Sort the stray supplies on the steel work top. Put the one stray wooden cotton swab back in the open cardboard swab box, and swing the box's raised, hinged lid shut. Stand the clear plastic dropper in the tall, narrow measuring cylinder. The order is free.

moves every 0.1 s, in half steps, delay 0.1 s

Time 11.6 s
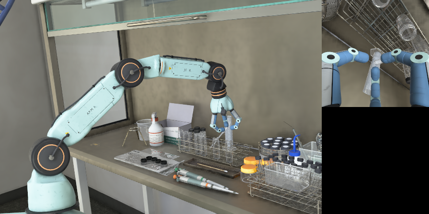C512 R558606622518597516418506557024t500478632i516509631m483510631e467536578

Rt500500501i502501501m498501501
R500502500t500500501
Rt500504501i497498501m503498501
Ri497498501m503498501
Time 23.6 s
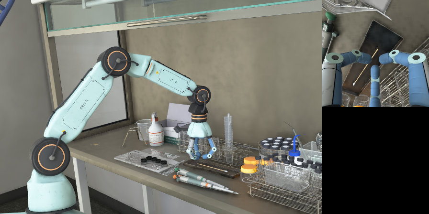C512 R526627600495600496574507567015t500484632i513508631m487508631e457525577

R500522500
R500518500
R500514500
hold
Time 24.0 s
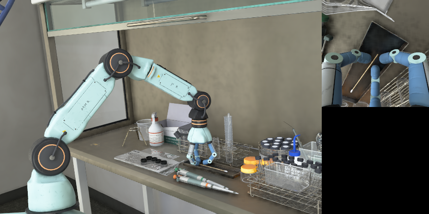C512 R526631600495600496574507567019t500482633i515508632m485509633e458527577

hold
R500506500i500501501
R500508500i500502501
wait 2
Rt500505500i496499500m504497500
hold
Ri496499500
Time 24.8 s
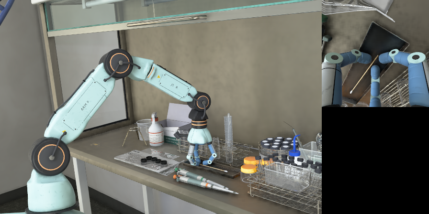C512 R526632600495600496574506567017t500484632i514507632m485509632e458527577

Rt500504500i496498500m504498500
Rt500505500i496498500m504498500
R502506502500500500500
Rt500505500i496498501m504498501
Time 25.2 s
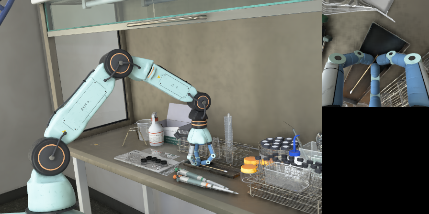C512 R526632600495600495574507567006t500488633i509505632m490505632e458527578

Rt500500501i497498501m501500501
Ri496498501m499501501
Rt500502499i499499499m502499499
Rt500504497i497498497m504498497
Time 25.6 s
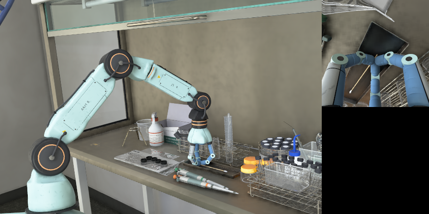C512 R526632600495600496574507567002t500490633i507504633m492504633e458527578

Ri497498497m505497497
R500502498
R500494500
R500486500
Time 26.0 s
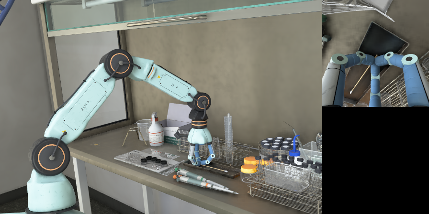C512 R526632600495600496574507567001t500490633i507504632m493504632e458527578

R500478500
R500472500
R500466500
R500460500
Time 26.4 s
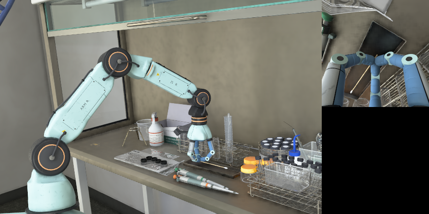C512 R526627600495600496574507567001t500490633i507504632m493504633e457525577

R500456500
R502466500
R500484500
hold
